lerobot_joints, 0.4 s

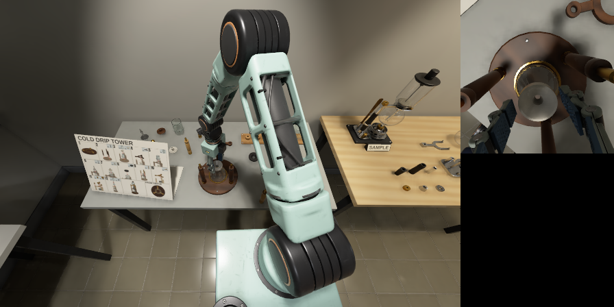R joints -15 49 10 109 -19 24 -20, 449 183 849, -1 -1 -100, 87 -50 0, 66. Torso joints 449. Base. Camera -7 133 1575, 58 -2 -82, -4 -100 0
{"j1.pos": -15.4, "j2.pos": 48.9, "j3.pos": 10.1, "j4.pos": 108.8, "j5.pos": -19.2, "j6.pos": 24.4, "j7.pos": -20.2, "grip.pos": 48, "t1.pos": 449.5, "forward.pos": 0.0, "left.pos": 0.0, "turn_left.pos": 0.0}

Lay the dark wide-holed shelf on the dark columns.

{"j1.pos": -8.9, "j2.pos": 40.9, "j3.pos": 12.5, "j4.pos": 110.8, "j5.pos": -17.0, "j6.pos": 30.4, "j7.pos": -23.5, "grip.pos": 77, "t1.pos": 449.5, "forward.pos": 0.0, "left.pos": 0.0, "turn_left.pos": 0.0}
